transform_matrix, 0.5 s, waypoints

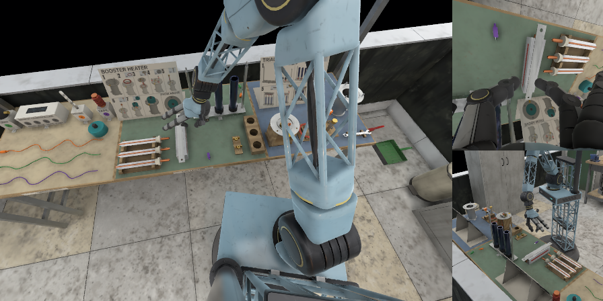R 514 443 961, -6 33 -94, -36 88 32, 28, tips 0 -27 176, 30 125 157, 0 24 178, -30 124 157. Camera 4 212 1688, 47 6 -88, 12 -99 0
matrix: -0.933 -0.355 -0.057 0.514 -0.354 0.877 0.326 0.443 -0.066 0.324 -0.944 0.961; gripper: 0.028; thumb: 0.000 -0.027 0.176; index: 0.030 0.125 0.157; middle: 0.000 0.024 0.178; ring: -0.030 0.124 0.157

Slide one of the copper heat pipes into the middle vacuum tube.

matrix: -0.518 -0.856 -0.006 0.462 -0.772 0.464 0.434 0.499 -0.369 0.230 -0.901 0.919; thumb: 0.000 -0.026 0.176; ring: -0.030 0.125 0.157
